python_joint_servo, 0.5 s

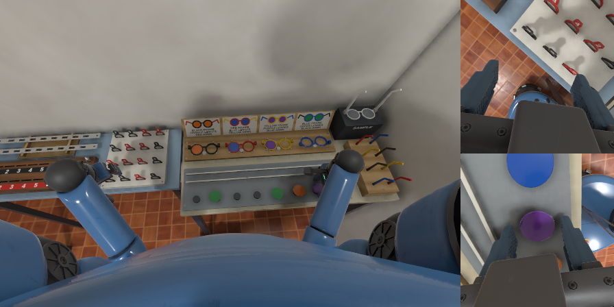R joints 30 -8 115 0 -107 59, 338 -367 29, 0 0 -100, -100 -1 0, 57. L joints 33 -8 137 0 -106 -1, 369 399 155, 32 20 -93, 53 -85 0, 94. Torso joints 700. Base. Camera 95 -4 801, 47 -3 -88, -6 -100 0
right.servo_j([0.531, -0.144, 2.015, 0.002, -1.870, 1.033])
right.gripper.move(0.057)
left.servo_j([0.568, -0.140, 2.382, 0.003, -1.854, -0.009])
left.gripper.move(0.094)
torso.move(0.700)
base.move(0.000, 0.000, 0.000)

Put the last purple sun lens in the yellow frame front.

right.servo_j([0.531, -0.147, 1.994, 0.002, -1.845, 1.033])
right.gripper.move(0.041)
